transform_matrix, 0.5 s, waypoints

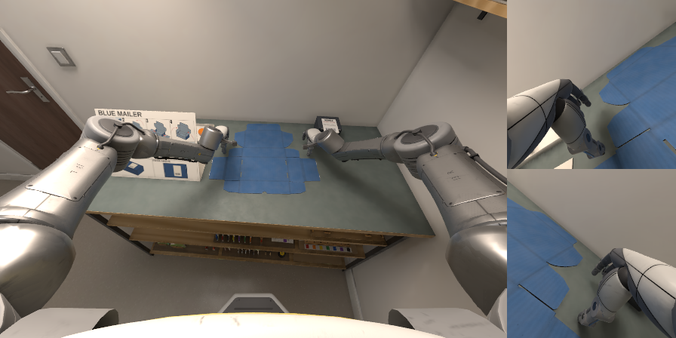R 839 -270 30, 24 2 -97, 97 8 24, 54, tips 11 3 134, 17 99 135, 7 47 80, -11 43 71. L 836 137 48, 23 -1 -97, -97 5 -23, 54, tips 11 -3 134, 16 -99 136, 7 -47 80, -11 -43 71. Base. Head 0 50. Camera 136 -1 702, 63 0 -77, 0 -100 0
right matrix: -0.083 0.967 0.241 0.839 0.997 0.080 0.022 -0.270 0.002 0.242 -0.970 0.030; gripper: 0.054; thumb: 0.011 0.003 0.134; index: 0.017 0.099 0.135; middle: 0.007 0.047 0.080; ring: -0.011 0.043 0.071
left matrix: -0.051 -0.971 0.232 0.836 -0.999 0.050 -0.013 0.137 0.001 -0.232 -0.973 0.048; gripper: 0.054; thumb: 0.011 -0.003 0.134; index: 0.016 -0.099 0.136; middle: 0.007 -0.047 0.080; ring: -0.011 -0.043 0.071
base: 0.000 0.000 0.000
head: 0.000 0.880

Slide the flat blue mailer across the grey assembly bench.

right matrix: -0.079 0.966 0.247 0.838 0.997 0.077 0.017 -0.270 -0.003 0.248 -0.969 0.021; thumb: 0.011 0.002 0.134; middle: 0.007 0.048 0.080
left matrix: -0.035 -0.968 0.247 0.838 -0.999 0.035 -0.002 0.139 -0.007 -0.247 -0.969 0.022; index: 0.016 -0.099 0.135; ring: -0.011 -0.043 0.072
